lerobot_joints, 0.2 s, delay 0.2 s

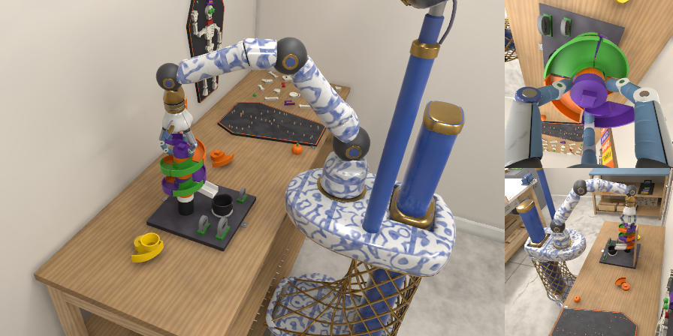R joints -20 33 4 76 -8 75 43, 549 172 278, -1 -12 -99, 96 -29 2, 58, tips 0 -37 146, 31 19 147, -32 20 147. Torso joints 577. Base. Camera -28 1091 999, 28 -75 -59, -93 -38 5
{"j1.pos": -20.1, "j2.pos": 33.2, "j3.pos": 3.5, "j4.pos": 75.8, "j5.pos": -8.3, "j6.pos": 74.7, "j7.pos": 42.5, "grip.pos": 41, "thumb_x.pos": 0.0, "thumb_y.pos": -36.7, "thumb_z.pos": 146.3, "index_x.pos": 31.4, "index_y.pos": 18.7, "index_z.pos": 146.8, "middle_x.pos": -31.9, "middle_y.pos": 19.5, "middle_z.pos": 146.6, "t1.pos": 576.6, "forward.pos": 0.0, "left.pos": 0.0, "turn_left.pos": 0.0}

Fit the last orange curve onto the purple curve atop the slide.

{"j1.pos": -20.0, "j2.pos": 32.9, "j3.pos": 3.5, "j4.pos": 75.0, "j5.pos": -8.2, "j6.pos": 75.8, "j7.pos": 42.3, "grip.pos": 64, "thumb_x.pos": 0.0, "thumb_y.pos": -54.5, "thumb_z.pos": 146.3, "index_x.pos": 47.6, "index_y.pos": 27.7, "index_z.pos": 146.9, "middle_x.pos": -46.9, "middle_y.pos": 27.6, "middle_z.pos": 146.6, "t1.pos": 576.6, "forward.pos": 0.0, "left.pos": 0.0, "turn_left.pos": 0.0}
